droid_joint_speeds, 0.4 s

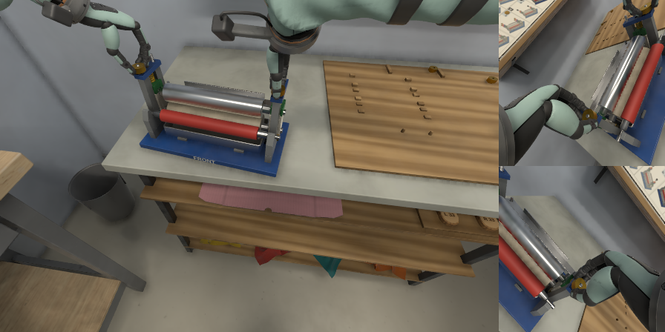R joints 128 50 -87 97 109 -98 116, 590 -44 173, -2 2 -100, 99 -16 -2, 15, tips 10 26 104, 18 51 105, 3 55 106. L joints 96 65 -50 76 119 -87 21, 669 225 174, 0 -3 -100, -78 62 -2, 15, tips 20 -24 104, 17 -54 105, 4 -49 102. Torso joints 126. Base. Head 0 34. Camera 233 3 402, 62 0 -78, 0 -100 0

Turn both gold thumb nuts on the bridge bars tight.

[0.52, -0.61, -0.78, -0.70, 1.11, -0.64, 1.60, 1.00, 0.005, -0.005, 0.004, 0.000, 0.011, 0.006, 0.000, 0.004, 0.001, 0.32, -0.65, 0.19, -1.48, 1.13, -1.40, -1.62, 1.00, -0.007, -0.013, -0.008, -0.001, 0.017, -0.009, 0.000, 0.004, 0.000, 0.000, 0.000, 0.000, 0.000, 0.00, 0.00]
